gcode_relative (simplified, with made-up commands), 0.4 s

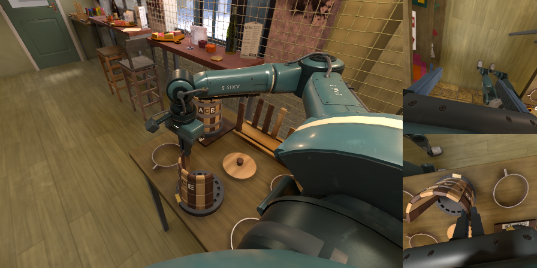R 396 -279 1033, 0 0 -100, 100 6 0, 7. L 370 412 1297, 0 0 -100, 0 -100 0, 110. Base. Head -43 41. Camera 89 -56 1428, 55 -51 -66, -68 -73 0

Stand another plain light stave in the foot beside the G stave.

T1 G91 G1 X-0.9 Y0.4 Z6.5 A0.0 B0.0 C0.0 S26.1
